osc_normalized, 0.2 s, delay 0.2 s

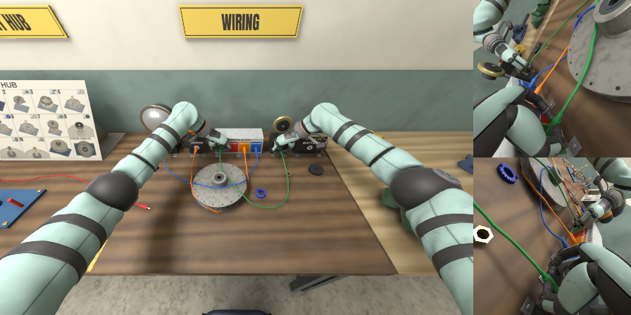R 676 -176 31, 23 0 -97, 1 100 0, 2, tips 16 28 90, 19 46 92, 6 38 53. L 676 62 33, 20 -1 -98, 2 100 -1, 2, tips 15 -28 91, 16 -47 91, 5 -38 52. Base. Head 0 31. Camera 202 0 465, 71 0 -70, 0 -100 0

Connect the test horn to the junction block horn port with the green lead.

[0.024, -0.010, 0.003, 0.001, -0.057, 0.002, 1.00, 0.013, 0.061, -0.069, 0.021, -0.052, -0.072, 0.000, 0.000, 0.007, 0.025, 0.010, -0.003, 0.000, -0.091, -0.001, 1.00, 0.006, -0.042, -0.041, 0.012, 0.035, -0.041, 0.000, 0.000, 0.000, 0.000, 0.000, 0.000, 0.000, 0.000]
